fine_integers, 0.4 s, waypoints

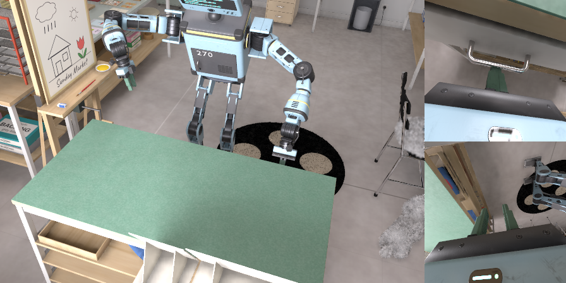R 480 -333 941, 1 27 -96, -100 3 0, 32. L 630 498 707, 53 -2 -85, -4 -100 0, 0. Base. Camera 2092 520 2019, -76 -19 -63, -27 96 4
48039,-33272,94130,-20477,21005,2802,3181,62995,49789,70717,30097,-554,8656,0,0,0,0

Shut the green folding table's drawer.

48075,-33312,94095,-20475,21004,2812,3181,64335,49384,71107,29981,-603,8873,17,-23,-4,4
